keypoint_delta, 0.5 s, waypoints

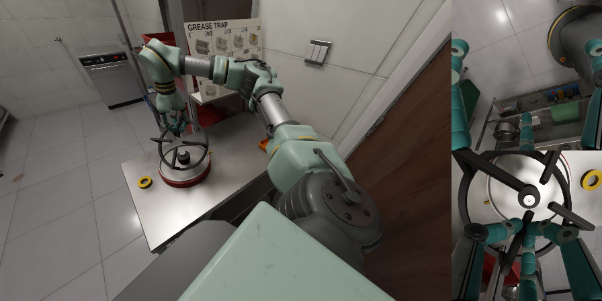R -185 352 472, -1 100 1, -99 -1 15, 2, tips 0 -14 145, 5 5 144, -4 5 145. L -501 328 -63, 0 100 0, 69 0 73, 142, tips 0 82 147, 71 -41 147, -71 -41 147. Base. Head -47 45. Camera 599, 0 71 71, 100 0 0

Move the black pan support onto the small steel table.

R674504525547500492453500506t500535473i462477455m538475451 L502499500500500500500500500 B500500500 E500500
